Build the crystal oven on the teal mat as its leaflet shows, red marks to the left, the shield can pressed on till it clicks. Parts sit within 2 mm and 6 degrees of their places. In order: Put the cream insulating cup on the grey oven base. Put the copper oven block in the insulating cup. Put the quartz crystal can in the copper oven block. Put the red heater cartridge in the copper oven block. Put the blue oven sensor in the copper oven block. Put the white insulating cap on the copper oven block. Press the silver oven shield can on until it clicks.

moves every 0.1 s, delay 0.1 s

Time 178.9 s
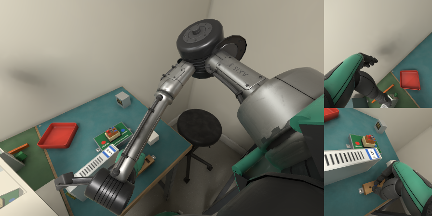C545 R471615294498600499502501600000t515538624i516554626m506544568r490541561l478540555e520531329 L390546322500600501552501415096t515512623i521394624m504394625r487393622l472396602e384546233

hold
hold
R500489500500496500500
R500476500500492500500
R499461502500487499500e517469502
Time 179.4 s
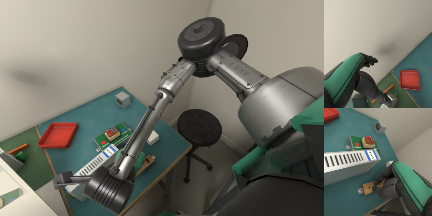C545 R471612294498600499499501600000t515538624i516554626m506544568r490541561l478540555e522528329 L390546322500600501552501415096t515512623i521394624m504394625r487393622l472396602e384546233

R497453507501483499500e526463502
R490458521501480499500e536466501
R483472535501480500500e541476501
R479491546501480500500
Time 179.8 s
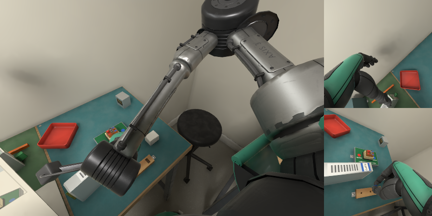C545 R469596300499600500475500597000t515538624i516554626m506544568r490541561l478540555e535516330 L389546322500600501552501415096t515512623i521394624m504394625r487393622l472396602e384546233

R477504550501480500500
R476509552501480500500
R477512551501481500500e517505501
R478514549501481500500e511504501
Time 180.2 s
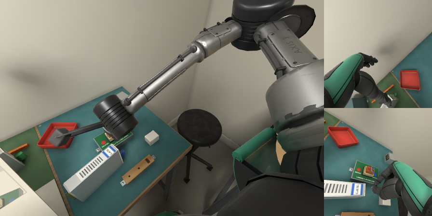C545 R459596320500600501449499586000t515538624i516554626m506544568r490541561l478540555e545516330 L390546322500600501552501415096t515512623i521394624m504394625r487393622l472396602e384546233

R480514544501483501500e505505501
R487515529501488501500e502509502
R494514514501494501500e500509502
R498510504e499507502
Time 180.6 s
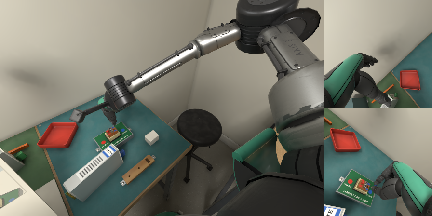C545 R453601334500600502433498574000t515538624i516554626m506544568r490541561l478540555e546518331 L390546322500600501552501415096t515512623i521394624m504394625r487393622l472396602e384546233

Re500503501
hold
hold
hold
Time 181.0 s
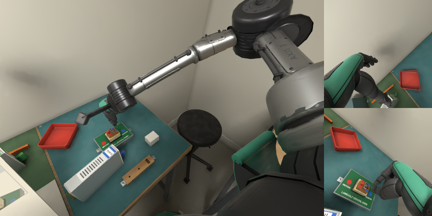C545 R452604336499600503432497573000t515538624i516554626m506544568r490541561l478540555e546520332 L389546322500600501552501415096t515512623i521394624m504394625r487393622l472396602e383547233

hold
R500500499500499500500
R499501498500499501500
R498502497500499501500
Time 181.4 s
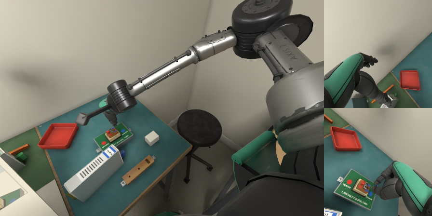C545 R452604336499600503432497573000t515538624i516554626m506544568r490541561l478540555e546520331 L389546322500600501552501415096t515512623i521394624m504394625r487393622l472396602e384546233

R498503497
R499504498
R500505499
R500505500
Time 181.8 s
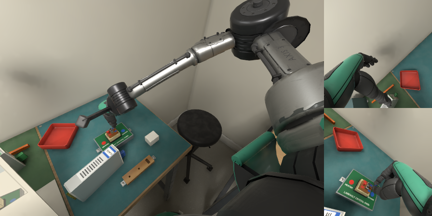C545 R451606335498600503431497572000t515538624i516554626m506544568r490541561l478540555e545522332 L389546322500600501552501415096t515512623i521394624m504394625r487393622l472396602e384546233

R500504500
R500504500
R500505500
R500505500
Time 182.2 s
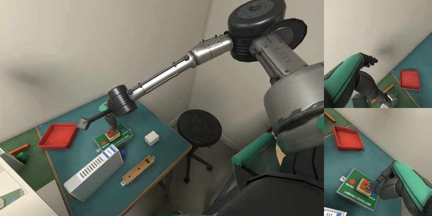C545 R451607335498600503431497572000t515538624i516554626m506544568r490541561l478540555e545523332 L389546322500600501552501415096t515512623i521394624m504394625r487393622l472396602e383546233

R500504500
R500503499
hold
hold
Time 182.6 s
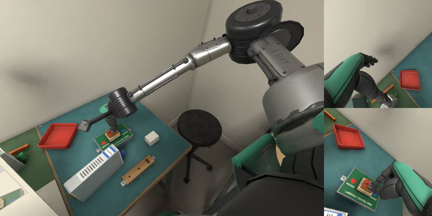C545 R451609335498600503431497572000t515538624i516554626m506544568r490541561l478540555e544524332 L389546322500600501552501415096t515512623i521394624m504394625r487393622l472396602e383546233

hold
R500499500t500502499i500498499
Rt501500500i500499500
Rt500499500i500501500
Rt500498500i500501500
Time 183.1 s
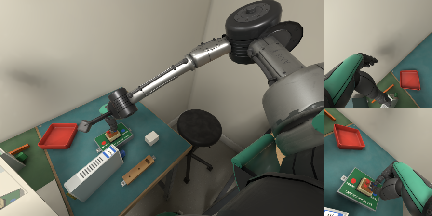C545 R451609334498600503431497572000t515537625i516555626m506544568r490541561l478540555e544524332 L389546322500600501552501415096t515512623i521394624m504394625r487393622l472396602e383546233

Rt500498500i500502500
Rt500497500i500503500
Rt500492500i499509499m500500502r500500502l500500501
R501498500t500487500i499514499m500499503r500499503l500500502
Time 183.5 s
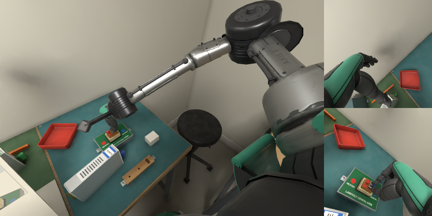C545 R451609334498600503431497572001t515534625i516557626m506544568r490541561l478540555e544524332 L389546322500600501552501415096t515512623i521394624m504394625r487393622l472396602e383546233

R503493500499500501500t500484500i499517500m500499504
R509488500497500502500t500483500i499518500r500499503l500500502
R528492500493500505500t500490500m500500502r500500502
R546501499490501508500m500501502r500500502e566513490
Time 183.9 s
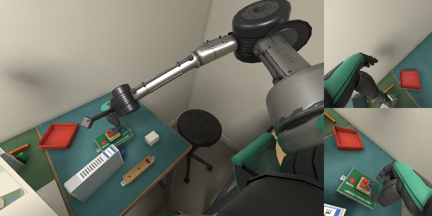C545 R456606334495600498431498572031t515514625i515579626m506543572r490540565l478540558e553523331 L389547322500600501552501415096t515512623i521394624m504394625r487393622l472396602e384546233

R557508498489501509500l501500501e578522481
R558511497490501507500e575524473
R556511497494500504500l501499501e567523466
R551514496497500502500e555521464
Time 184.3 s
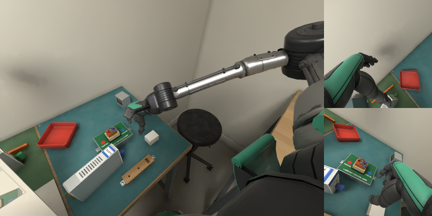C545 R475608333485598487432499574034t515513625i515581625m506544574r490540566l479540559e575529324 L390545322500600501552501415096t515512623i521394624m504394625r487393622l472396602e383546233

R537513498
R522513499
R509509499
R502504500500500499500
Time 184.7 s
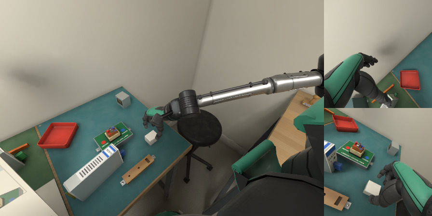C545 R489614333484598486432500573034t515513625i515581625m506544574r490540566l479539559e592535313 L390545322500600501552501415096t515512623i521394624m504394625r487393622l472396602e383546233

hold
hold
R500499500
hold
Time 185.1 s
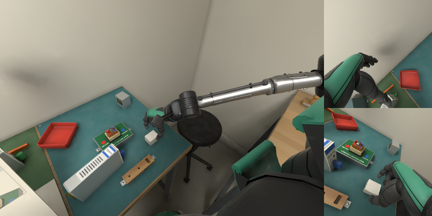C545 R489614332485598486432500573034t515513625i515581625m506544574r490540566l479539559e592535313 L390546322500600501552501415096t515512623i521394624m504394625r487393622l472396602e384546233

hold
R500499501
hold
R500499500
hold
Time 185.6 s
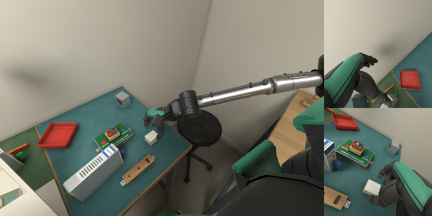C545 R489614333485598486432500573034t515513625i515581625m506544574r490540566l479539559e592535313 L390546322500600501552501415096t515512623i521394624m504394625r487393622l472396602e384546233

hold
R500510500500500501500
R500519500499499501500
R500520500499499501500
R500514500
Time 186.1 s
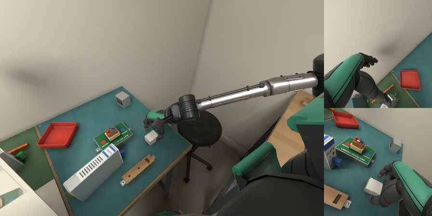C545 R489620333484598485431500573034t515513625i515581625m506544574r490540566l479539559e591536315 L390546322500600501552501415096t515512623i521394624m504394625r487393622l472396602e384546233

hold
R500502500
hold
R500500500
Rt500503500i500497500
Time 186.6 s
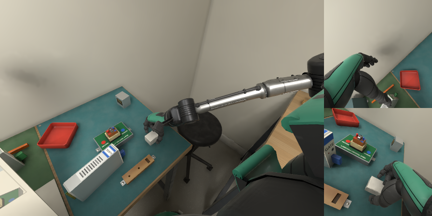C545 R489622333483597485431500573034t515513625i515581625m506544574r490540566l479539559e590537315 L390546322500600501552501415096t515512623i521394624m504394625r487393622l472396602e384546233

Rt500505500i500495500
Ri500495500
Rt500504500i500495500
Rt500504500i500495500
Rt500504500i500495500
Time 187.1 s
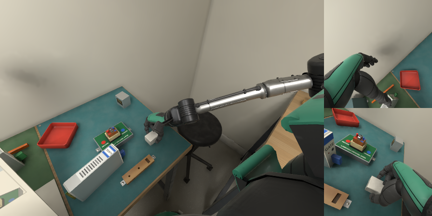C545 R489622333483597485431500573026t515518625i515575625m506544574r490540566l479539559e590537315 L390546322500600501552501415096t515512623i521394624m504394625r487393622l472396602e384546233

Rt500504500i500495500
Rt500505500i500495500
Rt500505500i500494500
Rt500504499i501496499
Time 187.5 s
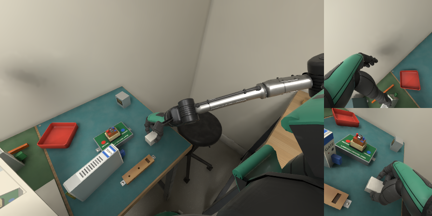C545 R489622333483597485431500573020t515522625i515570626m506544574r490540566l479539559e590537315 L390546322500600501552501415096t515512623i521394624m504394625r487393622l472396602e384546233

Rt501509498i502491498m500500498r500500498l500500498
Rt501514496i502486496m500500497r500500497
R500498500t501515496m500500497l501500497
R499491500t501515496i501485496m500500497r500500497
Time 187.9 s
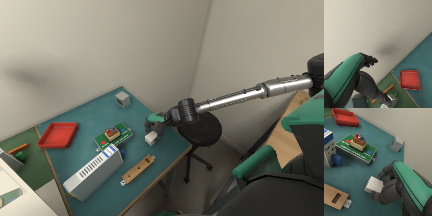C545 R489621333484597485431500573018t515524624i515569625m506544571r490540564l479539557e590537315 L390546322500600501552501415096t515512623i521394624m504394625r487393622l472396602e384546233

R496482500t501515497m500500497r500500497l501501497
R483473500m500500497
R470467500m500500497r500500497l500500498
R458469499m500500497l500500498
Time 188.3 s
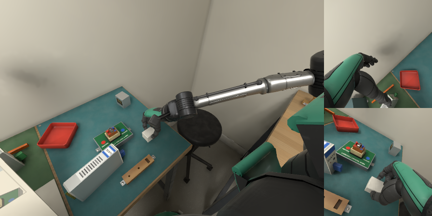C545 R484613333483597485432499573018t515524624i514569625m507544568r490540561l479540555e590536315 L390545322500600501552501415096t515512623i521394624m504394625r487393622l472396602e383546233

R453475500500500499500m500500497r500501497l500500498
R450479500
R450480500m500501497r500501498l500501498
R452482500501500500500
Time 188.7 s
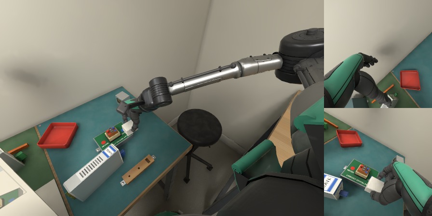C545 R463602332484598485431500573018t515524624i514569625m507544564r490541558l479540552e570531327 L390546322500600501552501415096t515512623i521394624m504394625r487393622l472396602e384546233

R457486500r499501499
R471495499
R485503499
R496505500r500501499l500501500
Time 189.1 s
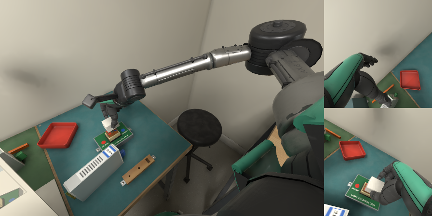C545 R450600332485598485431500573018t515524624i514569625m507545563r490541557l478541551e558531331 L390546322500600501552501415096t515512623i521394624m504394625r487393622l472396602e384546233

hold
hold
hold
hold
R499502499
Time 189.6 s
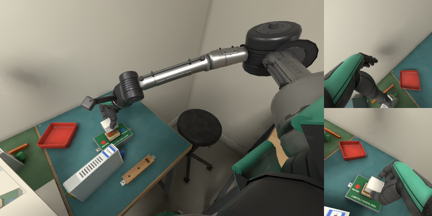C545 R450600332484598485431500573018t515524624i514569625m507545563r490542556l478542551e557531331 L390546322500600501552501415096t515512623i521394624m504394625r487393622l472396602e383546233

R498504499500499500500
R498505499
R499505499500499500500
R500505499
